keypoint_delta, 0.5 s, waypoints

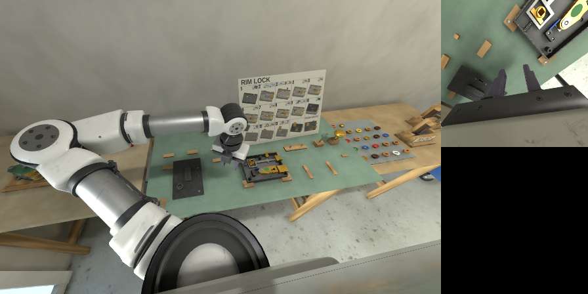R 34 469 308, 1 100 3, 92 0 -40, 37. Base. Head -10 50. Camera 549, 0 77 64, 100 0 0

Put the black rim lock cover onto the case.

R339519488490500474499500537 E500500
